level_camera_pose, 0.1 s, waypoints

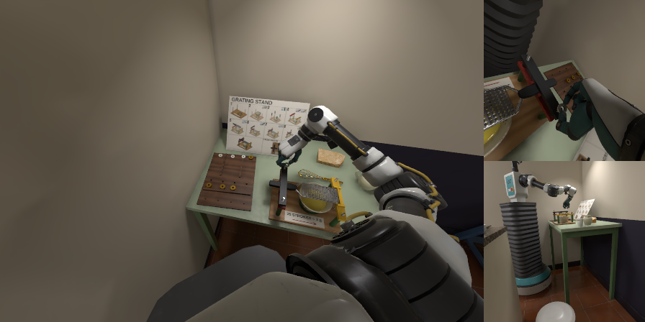R 186 525 439, 1 100 0, -95 1 -30, 7, tips 17 30 108, 19 61 108, 7 44 64, -10 42 57, -21 41 53. Base. Head -26 49. Camera 1548, 0 75 66, 100 0 0
R546631360501600500405501470007t500500500i500500500m500500500r500500500l500500500 B500500500 E500500

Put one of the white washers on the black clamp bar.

R546631360501600500404501471000t500504498i501494497 B501500500 E502500
